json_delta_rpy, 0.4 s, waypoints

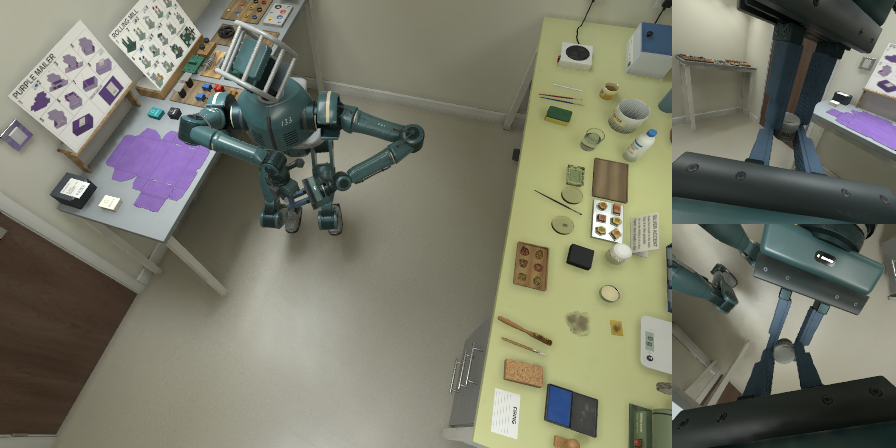R 399 84 1003, 1 0 -100, 54 84 1, 27. L 400 84 976, 43 -90 -6, -90 -43 0, 24. Base. Camera 1114 407 2184, -46 -11 -88, -7 99 -8

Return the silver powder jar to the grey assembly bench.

{"right": {"position": {"x": 1.2, "y": 0.5, "z": 0.6}, "rotation": {"roll": -0.2, "pitch": 0.0, "yaw": 0.4}, "grip": 0.00}, "left": {"position": {"x": 0.7, "y": 1.0, "z": -0.7}, "rotation": {"roll": -0.1, "pitch": 0.2, "yaw": 0.2}, "grip": 0.00}}
